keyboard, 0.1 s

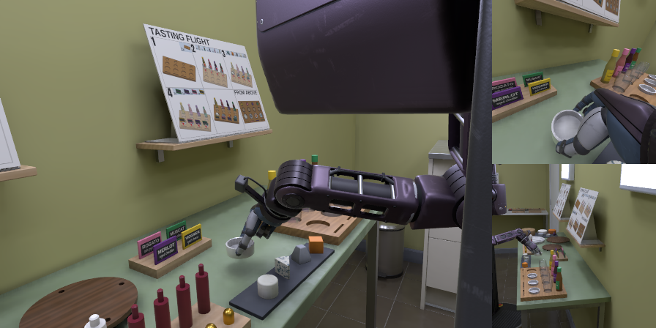R -21 268 598, -53 85 4, 9 0 100, 35, tips 13 6 105, 13 70 105, 5 37 53, -8 34 48, -18 34 44. Base. Camera 1178, -1 18 98, 100 4 0

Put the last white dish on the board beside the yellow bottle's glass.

> d18 r4 w14 x15
